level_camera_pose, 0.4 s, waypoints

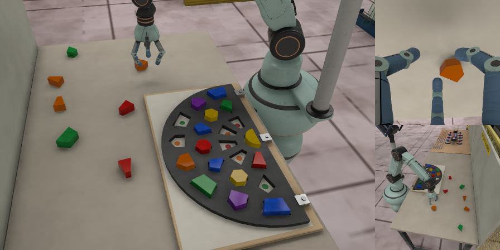R -134 675 1081, 1 100 -1, -92 1 39, 58, tips 0 -37 147, 32 19 146, -32 18 147. Base. Camera 742, 2 69 73, 100 -2 0
R467669520501600499408501539058t500500500i500500500m500500500 B500500500

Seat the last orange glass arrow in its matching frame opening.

R457673530501600500411501545058i501500500
